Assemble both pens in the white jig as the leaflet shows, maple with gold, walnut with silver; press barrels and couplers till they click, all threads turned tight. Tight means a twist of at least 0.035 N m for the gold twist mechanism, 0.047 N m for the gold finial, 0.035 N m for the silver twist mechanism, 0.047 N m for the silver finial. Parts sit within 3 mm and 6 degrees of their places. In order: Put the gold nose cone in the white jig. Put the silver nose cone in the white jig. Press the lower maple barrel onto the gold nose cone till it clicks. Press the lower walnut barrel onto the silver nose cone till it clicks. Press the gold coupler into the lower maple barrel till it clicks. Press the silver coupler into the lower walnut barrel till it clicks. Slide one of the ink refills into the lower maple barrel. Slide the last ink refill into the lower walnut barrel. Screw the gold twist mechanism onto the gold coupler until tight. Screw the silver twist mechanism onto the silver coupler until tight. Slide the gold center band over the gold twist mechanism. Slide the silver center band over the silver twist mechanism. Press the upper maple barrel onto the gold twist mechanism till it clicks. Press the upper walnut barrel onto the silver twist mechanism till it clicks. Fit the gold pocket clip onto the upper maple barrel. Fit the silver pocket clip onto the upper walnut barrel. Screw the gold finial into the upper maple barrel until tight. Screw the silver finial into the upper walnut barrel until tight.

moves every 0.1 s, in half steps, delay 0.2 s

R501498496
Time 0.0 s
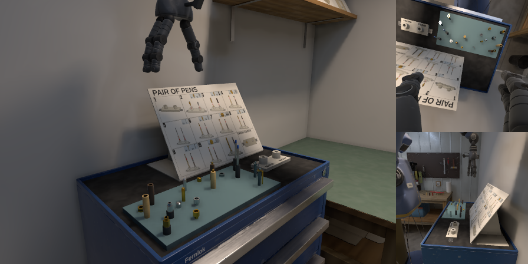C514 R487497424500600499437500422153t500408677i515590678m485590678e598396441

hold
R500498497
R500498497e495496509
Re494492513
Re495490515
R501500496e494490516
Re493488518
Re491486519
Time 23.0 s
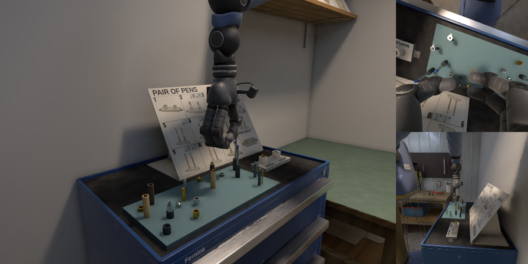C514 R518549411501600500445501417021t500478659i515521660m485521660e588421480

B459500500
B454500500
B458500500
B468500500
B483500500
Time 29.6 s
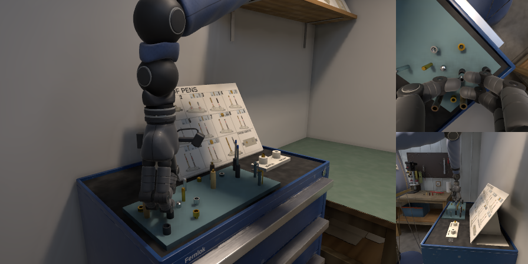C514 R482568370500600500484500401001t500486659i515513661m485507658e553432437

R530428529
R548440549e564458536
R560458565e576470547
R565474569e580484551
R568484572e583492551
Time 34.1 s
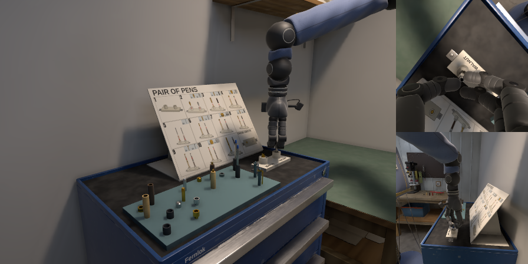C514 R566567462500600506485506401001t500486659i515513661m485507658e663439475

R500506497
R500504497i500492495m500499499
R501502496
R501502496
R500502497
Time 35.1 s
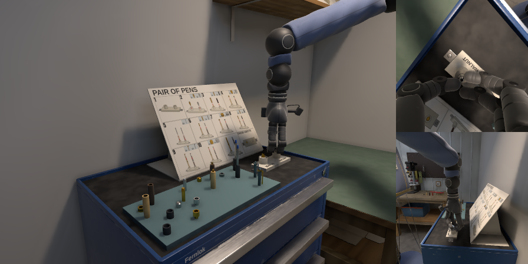C514 R566571462500600506485506401001t500486659i515513660m485506658e663441475

R501496498
hold
hold
hold
hold
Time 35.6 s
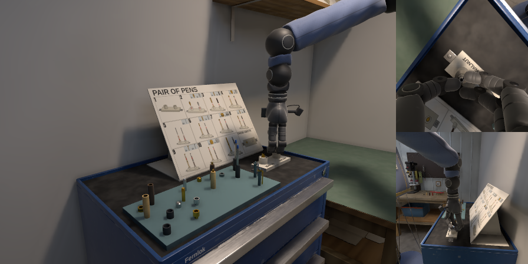C514 R566571462500600506485506401001t500486659i515513660m485506658e663441475

hold
Rt500502499i500496498
Rt500499500i500499500
Rt500498500i500502500m500502500
Rt500497500i500503500m500503500
Rt500496500i500505500m500505500
Rt500496500
Ri500502500m500506501
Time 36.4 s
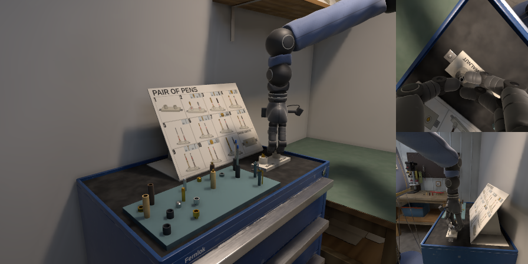C514 R566571462500600506485506401005t500484659i515514660m485508658e663441475

Rt500499500
hold
Rm500502501
R501488496t500496500i500504500m500507501
R501472496
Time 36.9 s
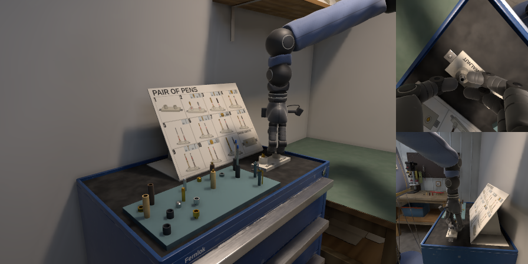C514 R566571462500600506485506401013t500481659i515517660m485514659e663441475

R500452497500502500500i500504500m500506501
R500436497500504500500
R492424491498508499500e508468494
R482414482498510499500e491460492
R462424465500512497500e464458496
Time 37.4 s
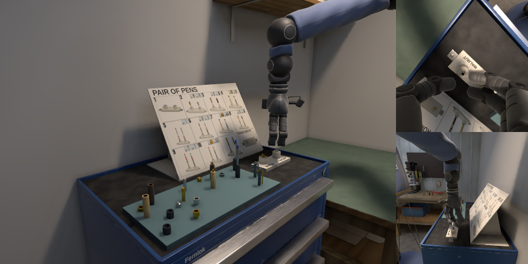C514 R566561462500600506483506402022t500477659i515521660m485521660e666438474

R440452441498514499500e432470499
R424476426498514499500e409476501
R419494425498516499500e402484500
R421502424499518502500e399490495
R423504423499518502500e403496493
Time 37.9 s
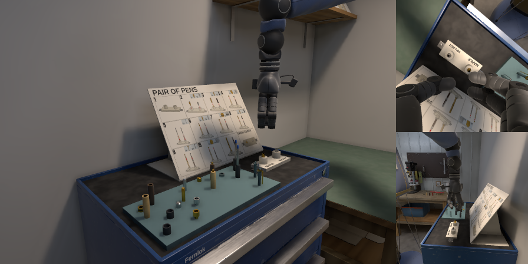C514 R551546448501600505470505405022t500477659i515521660m485521660e645426473

R423504423499518502500e403500490
R423506423497518503500e405504487
R422504422497518503500e408506484
R421506424499518502500e405510482
R421506424499518502500e406510477
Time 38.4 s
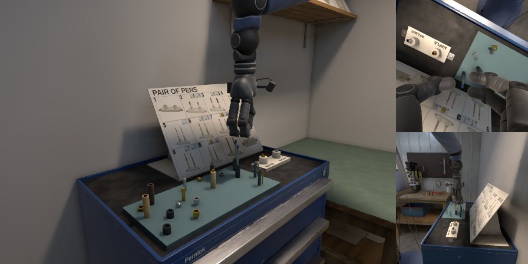C514 R530548427502600504454504411022t500477659i515521660m485521660e616424469

R423506423497518503500e412512474
R422504425497518503500e414514471
R424506426497518503500e415512467
R423506423499518502500
R422504422499516502500
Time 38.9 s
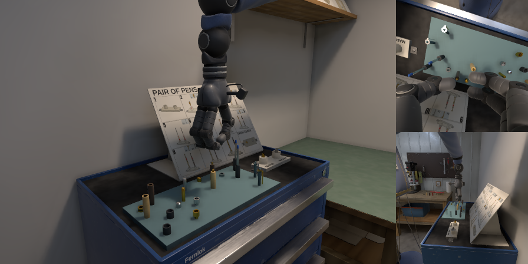C514 R510550409502600502440503420022t500477659i515521660m485521660e594426462

R423506423499514502500
R422506422499512504500e416496444
R426508426499512504500e421474435
R431508430500510503500e426496442
R437514438500506503500e436518452
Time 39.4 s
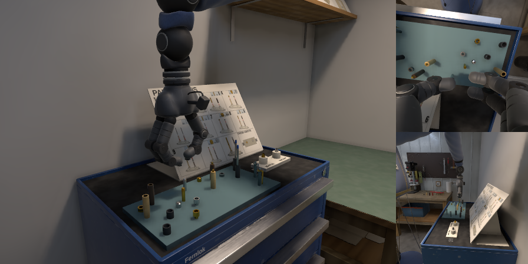C514 R486553386501600501428501431022t500477659i515521660m485521660e564426444

R447522449e448526463
R462522465e463526473
R480524477e476524485
R492518488
hold
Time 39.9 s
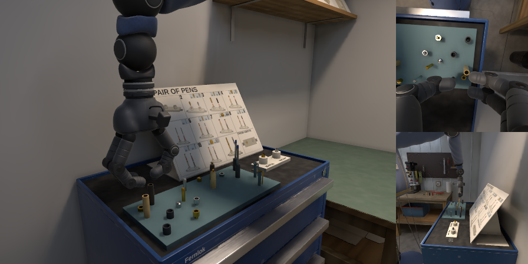C514 R471559372500600500425501434022t500477659i515521660m485521660e550431433

hold
R501498496500500500500
hold
R500504497
R500512497
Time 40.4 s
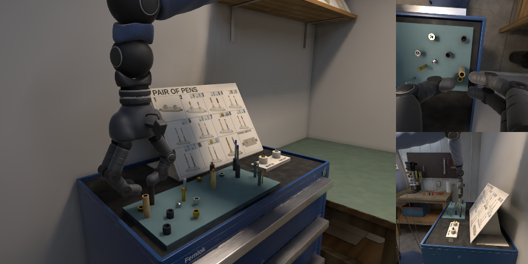C514 R471560371500600500425500434022t500477659i515521660m485521660e550432433

R501520496
R503524497
R501522498
R500516497
R501510496
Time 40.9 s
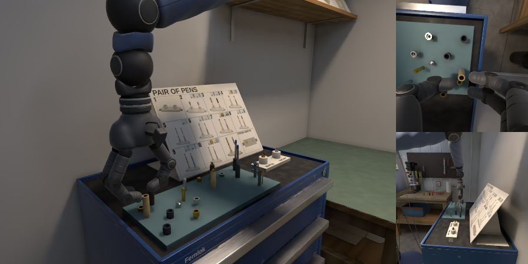C514 R471565371500600500425500434022t500477659i515521660m485521660e549435433

hold
hold
Rt500506500i500496500m500496500
Ri500495500m500495500
Rt500506500i500495500
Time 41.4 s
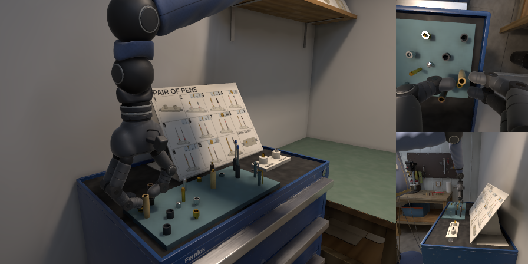C514 R471568371500600500425500434021t500478659i515521660m485521660e548437433

Rt500504500i500495500m500495500
Rt500503500i500495500m500495500
Rt500503500i500495500
Rt500499499i500499499m500495500
Ri500500499m500495500
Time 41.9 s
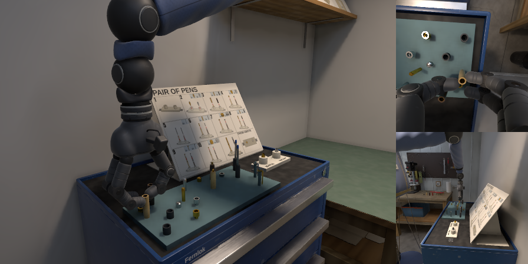C514 R471568371500600500425500434007t500484659i515514661m485513660e548437433

Rm500495500
Rt500501500i500499500m500501500
Rt500503499i500498499m500500499
Rt500505498i500496499m500499499
Ri500496498m500498498
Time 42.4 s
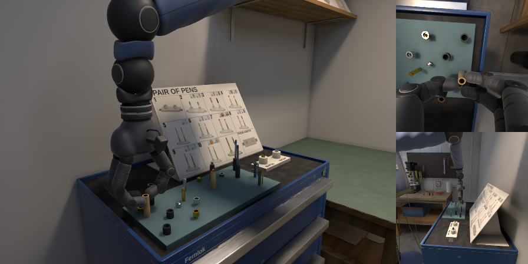C514 R471568371500600500425500434006t500484659i515514660m485510660e548437433

Rt500504498
Rt500504498i500494498m500498499
hold
hold
R500482497
R501464498e507478501
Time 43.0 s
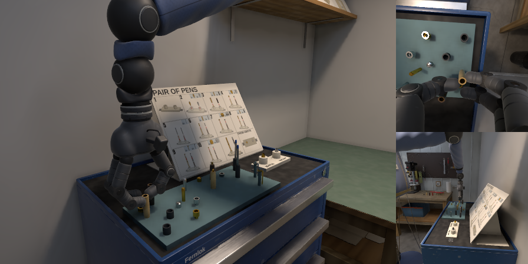C514 R471568371500600500425500434003t500485658i515514660m485507658e548437433

R513456509e521472513
R529454525e534472524
R547460543e553474540
R561466558e566474549
R570470566
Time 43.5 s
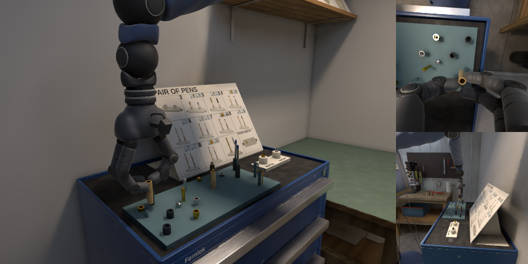C514 R475558375500600500425500434003t500485659i515514661m485507658e557429439

R572472567
R573472568e585486555
R574472567e587482549
R572472567e588484545
R572472567e591488542
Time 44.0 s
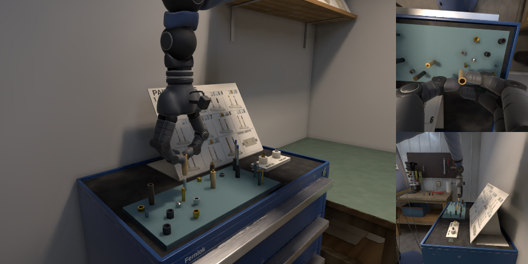C514 R495551395499600500425500434003t500485659i515514661m485507658e580423454

R573472568e594488539
R572474567e593490536
R573474568e596492533
R573472568e600494528
R574472567500500497500e598498524
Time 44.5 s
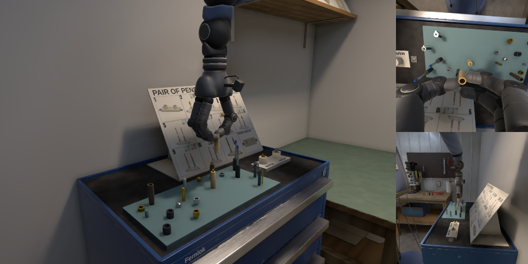C514 R513544413499600500425499434003t500485659i515514661m485507658e602419463

R572472567e598500521
R573472568e599500517
R573476568e599504514
R573484568e596510511
R572498567e587518509
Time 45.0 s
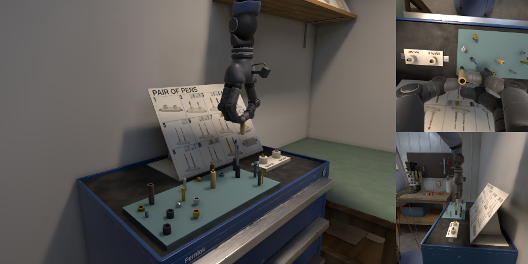C514 R536537435500600500425499433003t500485659i515514661m485507658e636418470

R555528553e562532511
R535554533e536540513
R517564514e509536511
R504558501e495532509
R501544496e493526508
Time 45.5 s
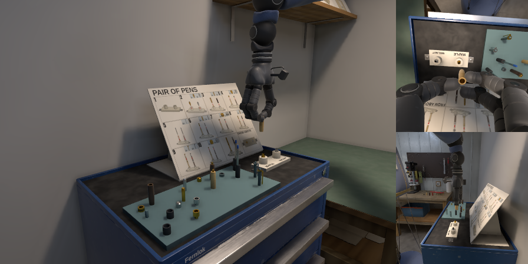C514 R550542449500600499425499434003t500485659i515514661m485507658e651424472

R501530496e498520506
R503514497t500505498i500493497m500499500
hold
hold
Rt500503499i500494497m500501501
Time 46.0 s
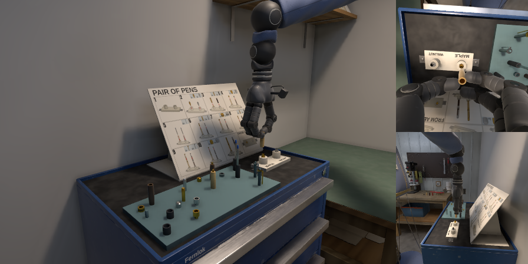C514 R551554450500600500425500434003t500485659i515514661m485507658e649429473

R498498496t500502499i500495497m500502501
hold
hold
R498496496
hold
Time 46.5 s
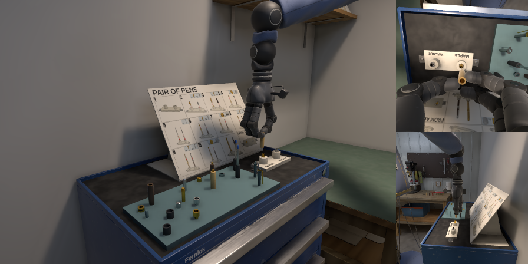C514 R551554450500600500425500434003t500485659i515514661m485508659e649429473

hold
hold
R505508494
R510516495
R508518497
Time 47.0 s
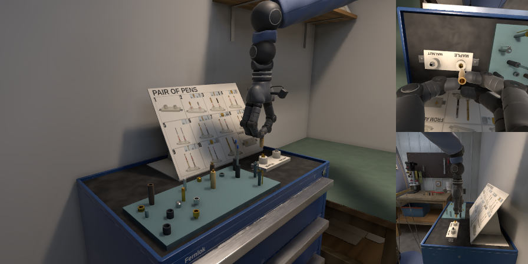C514 R550554450500600500425500434004t500485659i515514661m485508659e649429473

R504516495
R501510496
R500504497
hold
R501500496
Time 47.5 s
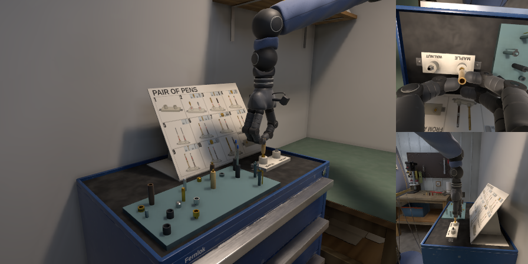C514 R552559450500600500425500434004t500485659i515514660m485508659e649432474

hold
hold
hold
R501498498t500504498i500494497m500499500
R504500498t500506497i500492496m500497499
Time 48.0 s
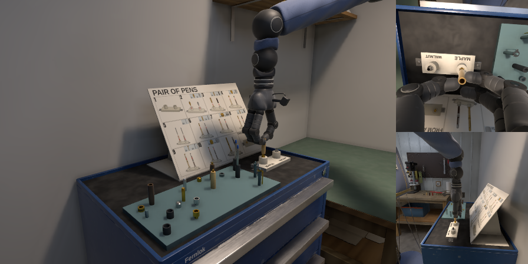C514 R552559449500600500425500434004t500485659i515514660m485508659e649432474

R504502498t500507496
R503504497m500497498
R503506497t500509495i500490495m500497498
R503510497t500510495i500489495m500497498
R501512498t500511494i500487494m500497498
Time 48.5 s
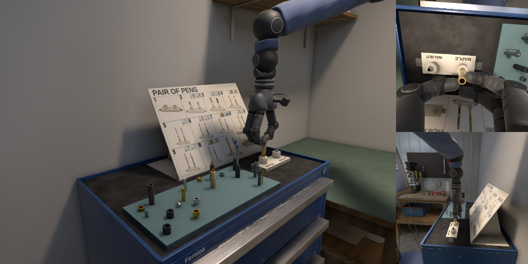C514 R552560450500600500425500434002t500486658i515514660m485505657e649433474

R501512498t500512493i500486493m500496498
R501512496t500512493i500484492m500496498
hold
R503510497
hold
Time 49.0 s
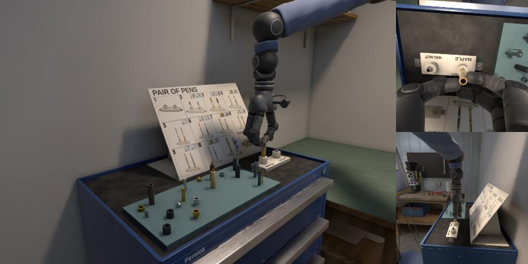C514 R552561450500600500425500434000t500487657i515516660m485501655e649434475

hold
R503500497t500509495i500486494m500501500e503498500
R501496496t500506497i500490496m500501501
R501496496t500502499i500497499m500501500
Rt500499500i500501500
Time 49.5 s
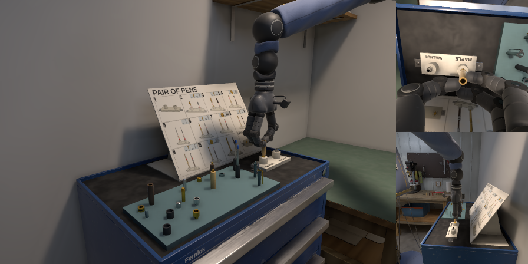C514 R552561450500600500425500434000t500487658i515515660m485501655e649433474

Rt500498500i500502500m500501500
Rt500496500i500504500m500503500
Ri500504500m500504500
Rm500504500
Ri500499500m500510503
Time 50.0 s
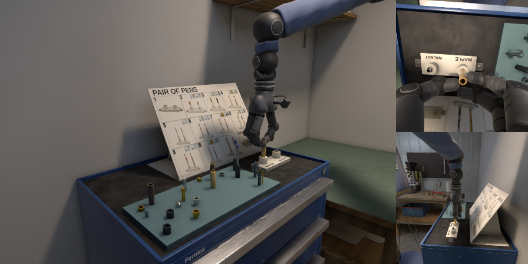C514 R552561450500600500425500434006t500483658i515518660m485504655e649433474

Ri500497500m500510504
Rm500509503
Rm500505502
Rm500503501
hold
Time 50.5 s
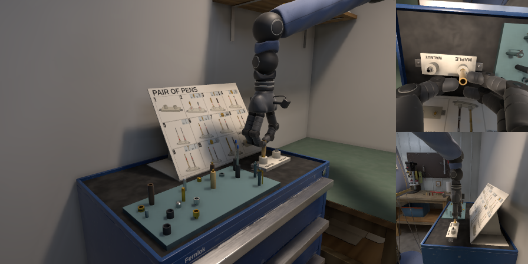C514 R552561450500600500425500434011t500482658i515517660m485514659e649433474

R501496496
R502496494t500504501i500495500m500496501
Rt500505501
Rt500505500i500495499m500495500
Rt500499500i500500499m500495500
Rm500495500
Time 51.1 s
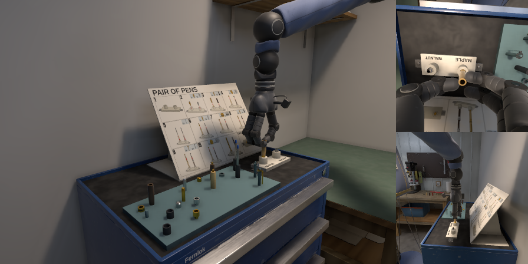C514 R553561449500600500425500434007t500485659i515514661m485514660e649433474

Rt500500499i500498499m500500499
Rt500503498i500497499m500500499
Rt500506497i500496498m500499498
Ri500495498
hold
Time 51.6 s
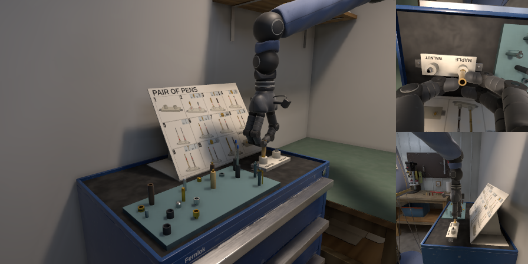C514 R553561449500600500425500434005t500484659i515514660m485510659e649433474

hold
Ri500494497m500499500
hold
R503496497t500503499i500495498m500500501
Rt500501500m500502501
Ri500496498
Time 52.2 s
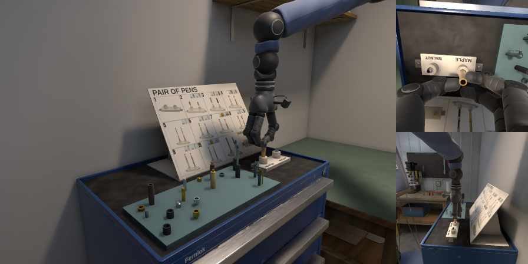C514 R553561449500600500425500434003t500486658i515515661m485508659e649433474

R501498498
Rt500502499
hold
Rt500503498i500495498m500499499
Rt500505497i500493497m500497498
Rt500507496i500492496m500496498
R500500497
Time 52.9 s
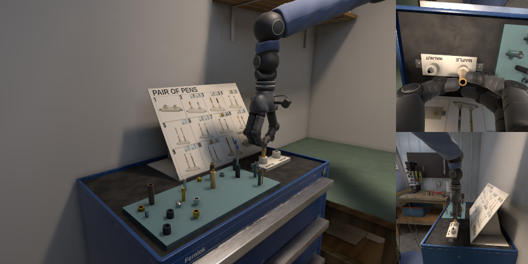C514 R553561449500600500425500434004t500486659i515515661m485509659e650433474

R500504497i500491496
R500508497t500507496i500490496m500498499
R501508498t500508496i500489495m500498499
R501506498t500509495i500487494m500497498
Rt500509495i500486493m500496498
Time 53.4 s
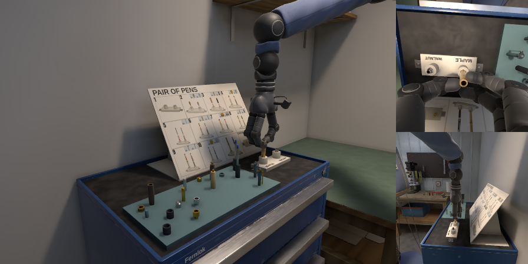C514 R553562449500600500425500434000t500488657i515516661m485505657e649434475

Rt500510495i500484492m500496498
R500502497i500483491
Rt500511495m500497499
hold
hold
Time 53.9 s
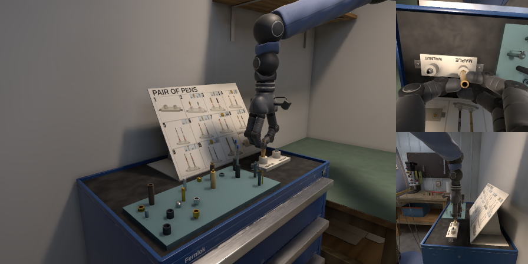C514 R553562449500600500425500434000t500489657i515516661m485502656e649434475

hold
R501506496
R500508497
hold
Rt500510496i500481490
hold
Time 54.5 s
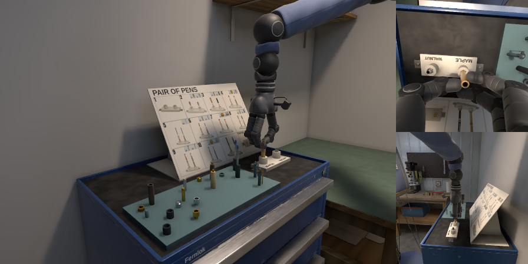C514 R553562449500600500425500434000t500489657i515516661m485502656e649434475

hold
hold
R501502496t500508496i500483491m500499499
R501498496t500505498i500488494m500500499
Rt500502499i500496498m500500499
R500498497t500499500i500501500m500501500
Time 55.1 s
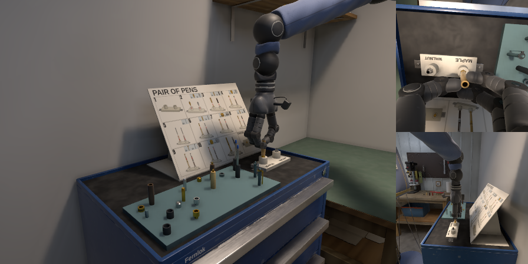C514 R553562449500600500425500434000t500489657i515516661m485502656e649434475

Rt500498500i500502500m500502500
R501498496t500496500i500504500m500503500
Rt500496500i500504500m500504500
hold
R500496497i500499499m500509502
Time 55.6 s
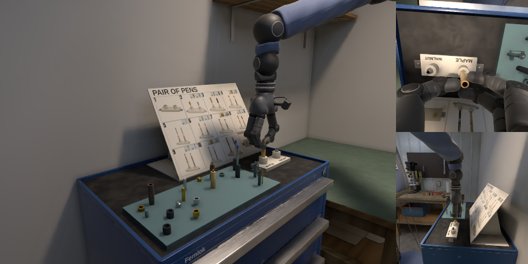C514 R553562449500600500425500434005t500485657i515520662m485505656e649434475

Rt500498501i500496499m500509503
Rm500508503
Ri500497499
Rm500503502
hold
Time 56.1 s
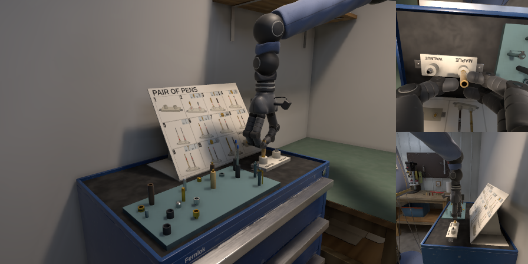C514 R553562449500600500425500434011t500482658i515517661m485515659e649434475

hold
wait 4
R498496499t500504500i500496500m500496500
Rt500505500i500495500m500495500
Ri500495500m500495500
R500498497t500499500i500500499m500495500
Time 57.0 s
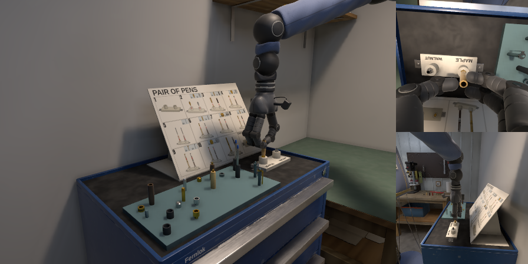C514 R553562450500600500425500434009t500484658i515515660m485515660e649434475

Ri500500499m500495500
Rt500500499i500498499m500500499
Rt500503499i500496499m500500499
Rt500505498i500495498m500499498
Rt500503499i500496499m500500499
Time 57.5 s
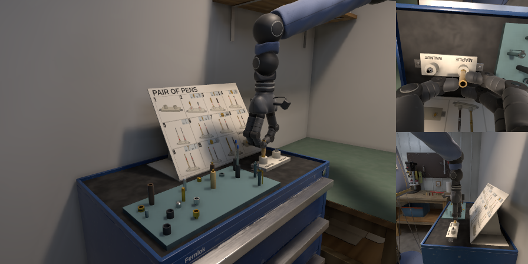C514 R553562450500600500425500434005t500485658i515515660m485510659e649434475

Rt500501499
Rt500501499
Ri500496498
Rt500502499
Rt500503499i500496498m500499500
Rt500505497i500494497m500497499
Rt500508496i500492496m500495498
R501502498i500491496
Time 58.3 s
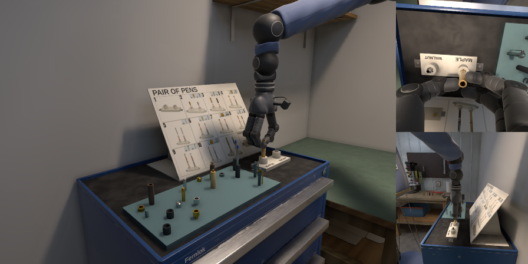C514 R553562450500600500425500434004t500486658i515515661m485509658e649434475

R501504498t500508496i500490495
R500506497t500508496i500488495m500497499
R500508497t500509495i500487494m500497499
R501508498t500510494i500485493m500496498
Rt500511494i500484492m500496498
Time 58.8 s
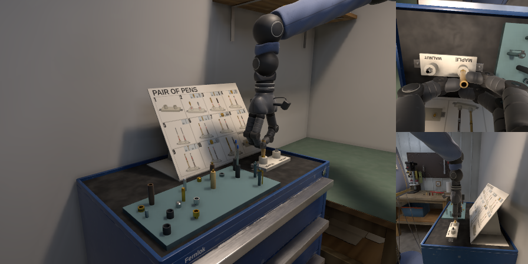C514 R553562450500600500425500434000t500488657i515516661m485504656e649434475

Ri500483492
hold
Rt500510496i500485493m500499500
R501500498t500507497i500487494m500501501
R501498498t500505498i500490496
R500498497t500501499i500496499m500500499
Rt500499500i500500499
Rt500497499i500502499m500501499
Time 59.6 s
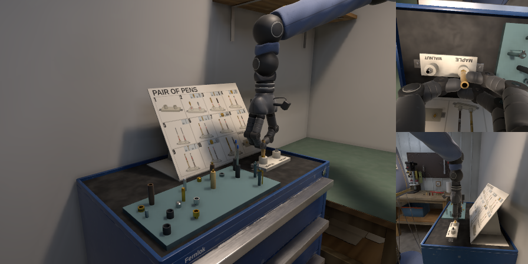C514 R553562450500600500425500434000t500488657i515516661m485503656e649434475

Rt500496500i500504500m500503500
Rt500496500i500504500m500504500
hold
Rt500499501i500499500m500509503
Rt500499501i500497499m500509503
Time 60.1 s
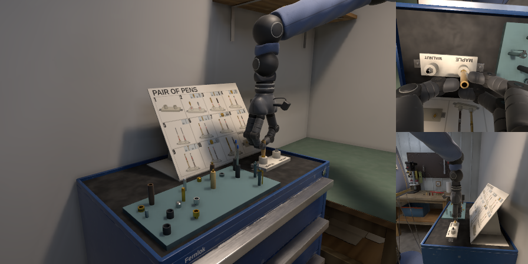C514 R553563450500600500425500434007t500483657i515520661m485506656e649434475

Rm500509503
Rm500505502
Ri500498500m500503502
Ri500499500
hold
